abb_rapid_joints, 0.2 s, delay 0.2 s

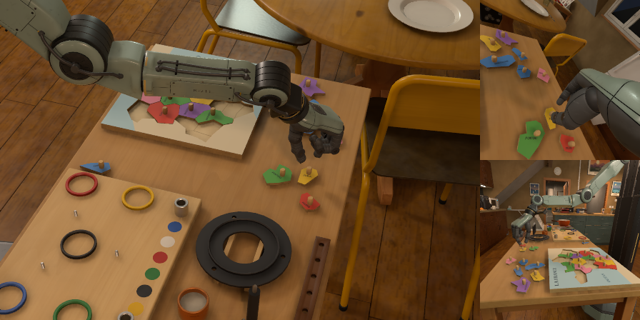R joints -2 39 48 19 -55 -32, 804 102 64, 0 0 -100, 88 47 0, 9, tips 19 36 149, 21 77 151, 8 52 90, -14 49 79. Torso joints 682. Base. Camera 690 -954 1019, -2 73 -68, 100 7 4
MoveAbsJ [-2.4,39.4,48.2,18.7,-55.0,-31.9], vmax, fine, tool0;
g_MoveTo 9.3;
Set_thumb [19.3,36.1,148.6];
Set_index [20.6,76.6,150.5];
Set_middle [7.8,52.2,89.6];
Set_ring [-13.7,48.8,79.2];
Set_torso [681.6];
Set_base [0.0,0.0,0.0];

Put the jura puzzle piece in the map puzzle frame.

MoveAbsJ [-1.9,41.0,43.0,20.5,-52.1,-35.8], vmax, fine, tool0;
g_MoveTo 9.1;
Set_thumb [19.1,36.2,148.6];
Set_index [20.4,76.4,150.5];
Set_middle [7.7,52.3,89.7];
Set_ring [-13.7,48.7,78.5];
